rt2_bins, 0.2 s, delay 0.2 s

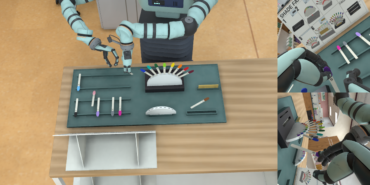R 503 -212 173, 63 36 -69, -2 89 45, 19, tips 13 24 104, 20 55 105, 5 55 105. L 527 -141 177, -10 -12 -99, -93 -34 14, 0, tips 14 -37 102, 19 -49 103, 3 -46 102. Base. Camera 1625 192 1605, -56 -14 -82, -17 98 -6

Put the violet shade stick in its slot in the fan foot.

0 145 107 132 139 155 112 196 128 128 128 128 128 128 128 128 128 126 134 125 140 126 111 254 128 128 128 128 128 128 128 128 128 128 128 128
